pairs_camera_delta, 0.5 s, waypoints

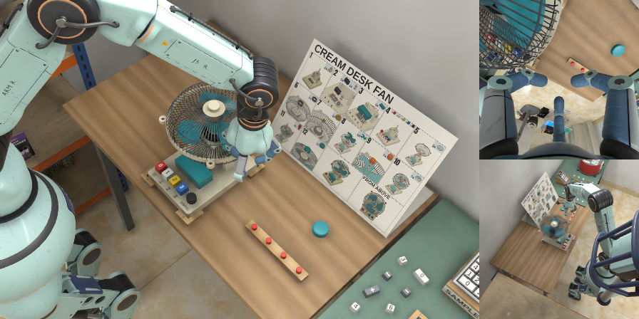R 12 10 1166, -8 58 81, 68 63 -38, 40, tips 0 -28 133, 24 14 132, -24 14 133. Base. Camera 1168, 0 -58 -81

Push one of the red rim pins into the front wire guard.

position x=+22 y=+98 z=+55 rotation rx=-1.4 ry=-7.8 rz=-6.0 grip=+1 thumb thumb_x=+0 thumb_y=+0 thumb_z=+0 index index_x=+0 index_y=+0 index_z=+0 middle middle_x=-1 middle_y=+0 middle_z=+0 | base forward=+0 left=+0 turn_left=+0.0
